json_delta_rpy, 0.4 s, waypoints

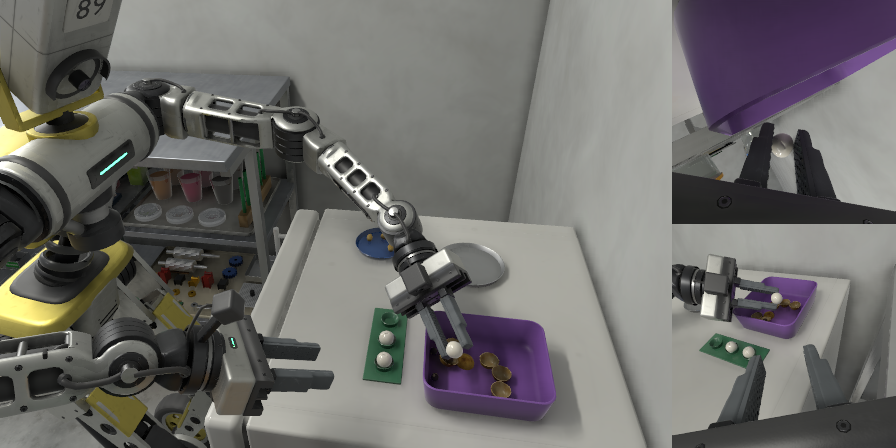R 513 -246 988, 76 49 -43, 57 -82 7, 38. L 670 -120 927, 49 -81 -34, 75 19 64, 21. Base. Camera 651 -635 1467, -22 80 -56, 97 24 -3

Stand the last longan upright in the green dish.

{"right": {"position": {"x": 0.0, "y": 0.1, "z": 0.1}}, "left": {"position": {"x": -18.6, "y": 14.1, "z": 16.7}, "rotation": {"roll": 14.9, "pitch": -10.7, "yaw": -13.6}, "grip": 0.17}}
